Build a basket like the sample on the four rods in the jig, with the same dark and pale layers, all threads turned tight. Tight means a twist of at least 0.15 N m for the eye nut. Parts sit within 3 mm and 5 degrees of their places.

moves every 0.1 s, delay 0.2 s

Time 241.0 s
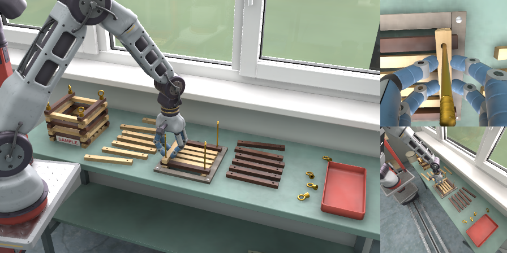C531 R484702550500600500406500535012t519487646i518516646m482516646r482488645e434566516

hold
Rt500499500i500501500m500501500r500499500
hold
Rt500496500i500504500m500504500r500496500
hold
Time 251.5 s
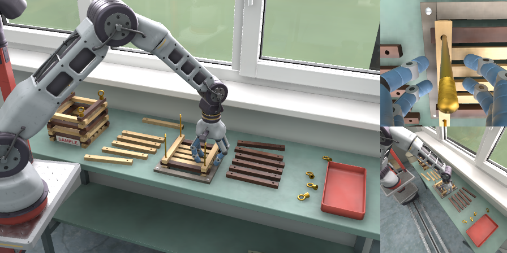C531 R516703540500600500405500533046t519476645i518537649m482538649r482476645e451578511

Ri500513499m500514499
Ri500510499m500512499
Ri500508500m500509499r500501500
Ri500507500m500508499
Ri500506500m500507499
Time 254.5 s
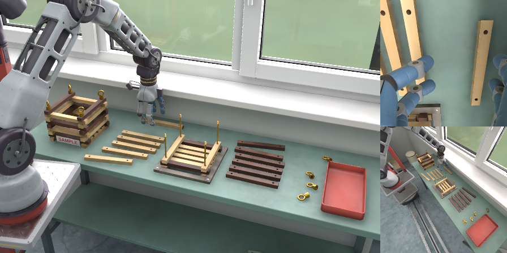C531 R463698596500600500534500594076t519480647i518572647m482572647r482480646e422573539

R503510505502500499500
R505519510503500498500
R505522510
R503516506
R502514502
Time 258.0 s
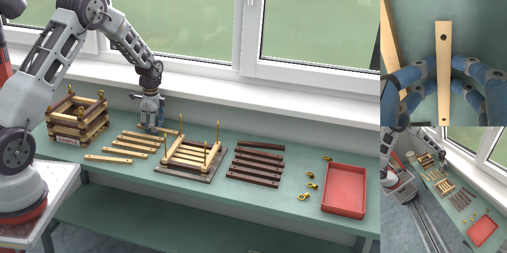C531 R465709600501600503534497594015t519485646i518516646m482515646r482484646e426579544

R496460488t500520490i500471485m500472485r500529485
R496446488t500518491i500473486m500473486r500527486
R498437493
R503436491m500474486
R509440480m500474487r500526487
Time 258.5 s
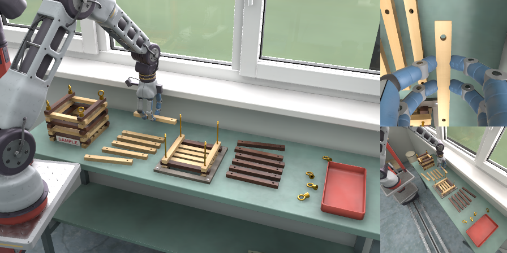C531 R463690595502600503534497594012t519486645i518514646m482513645r482485645e420569536

R516454463
R521474448
R525492440
R527500437t500517492i500474487
R527504437
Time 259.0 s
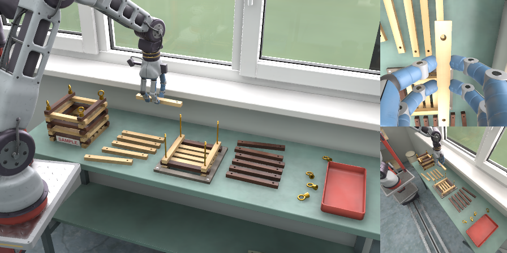C531 R470668578501600503534497594012t519486645i518514646m482513645r482485645e414557519

R527507436499500500500
R526509437
R526510439498500500500
R522508447
R517507460
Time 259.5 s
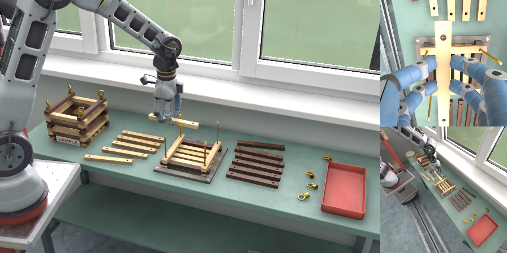C531 R483671546501600503534497594012t519486645i518514646m482513645r482485645e418553504

R510504475
R505502489
hold
R500500500
hold
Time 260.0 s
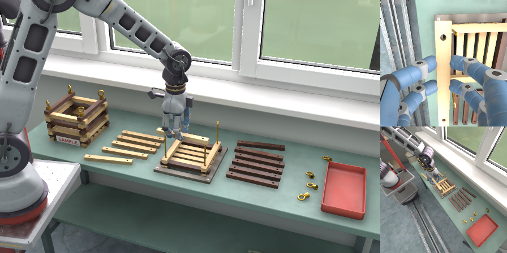C531 R489673531501600502534498594012t519486645i518514646m482513645r482485645e421553498

R500500501
R502500506500499500500
R505501511500498500500
R505503512
R504503510
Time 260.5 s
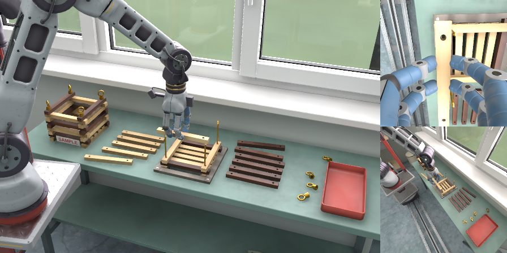C531 R490673533501600501533498594012t519486645i518514646m482513645r482485645e421553499

R502504506
R501505502
R499508499
R500508499
R500506500
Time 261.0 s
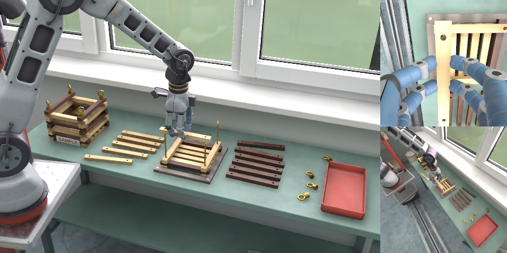C531 R491675536501600501533498595012t519486645i518514646m482513645r482485645e424555501

hold
hold
hold
R500508500
R500518500
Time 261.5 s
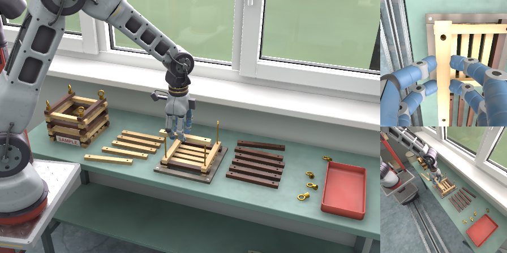C531 R491677536501600501533498595012t519486645i518514646m482513645r482485645e425556502

R500530500
R500536500
R500538500
R500533500
R500524499
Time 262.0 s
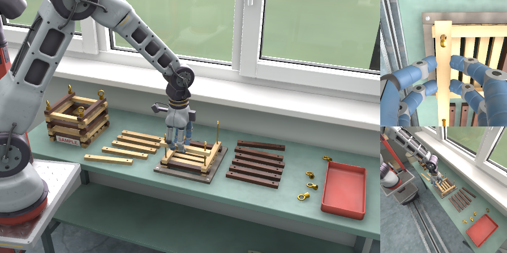C531 R491690536500600501532499595012t519486645i518514646m482513645r482485645e430559505

R499516499
R500508500
hold
R500500500
hold
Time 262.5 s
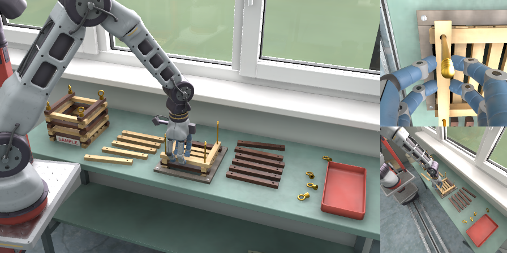C531 R491699536501600502532498595012t519486645i518514646m482513645r482485645e436564508

hold
Rt500509497i500486495m500487495r500514495
Rt500501500i500499500m500499500r500501500
Rt500499500i500501500m500501500r500499500
hold
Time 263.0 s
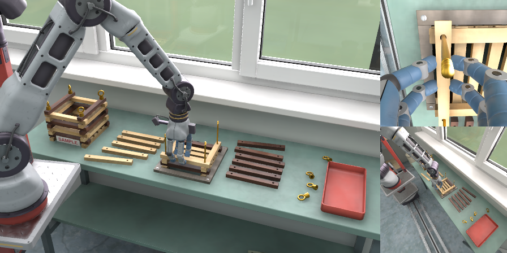C531 R491699536501600502532498595013t519486646i518514646m482514646r482485646e436564508

Rt500499499i500500499m500500499r500500499
Ri500501500m500500499r500499500
Rt500497500i500503500m500502500r500497500
Rm500503500
Rt500499500i500502500m500502500
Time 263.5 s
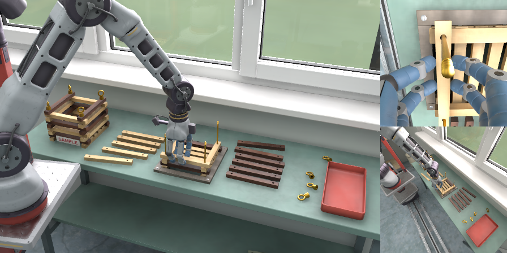C531 R491699536501600502532498595017t519483645i518517646m482516646r482483646e436564508

Rt500499500i500501500m500503500
R500494500t500499500i500501500
R500485500t500498501i500502501m500502501r500499501
R500469500m500502501
R500453500
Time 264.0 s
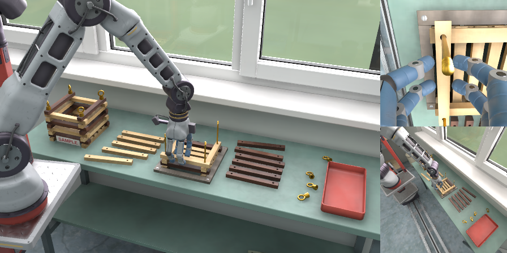C531 R491698536501600502532498595022t519481646i518519646m482519646r482480646e436564507

R497442505t500499500
R491441513
R481452526
R470471540
R463491549499500501500
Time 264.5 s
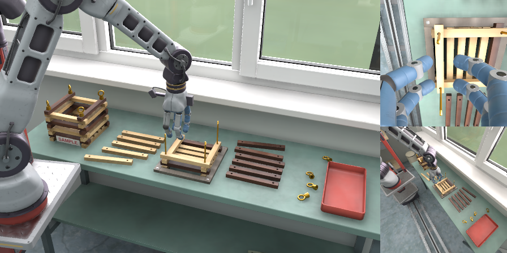C531 R489673539501600502533498594026t519479646i518521647m482521647r482479647e423555502

R461505552
R462516551
R463526549
R465532546500500501500
R466535545
